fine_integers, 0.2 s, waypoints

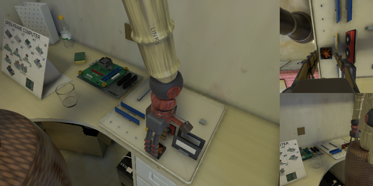R 325 -373 836, 0 0 -100, 93 -37 -1, 62. Base. Camera -2 -407 1379, 70 21 -68, 29 -96 0
32473,-37334,83646,-25921,-17641,24,6220,0,0,0

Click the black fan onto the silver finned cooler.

32446,-37314,82214,-25906,-17643,54,6219,7,-3,-1
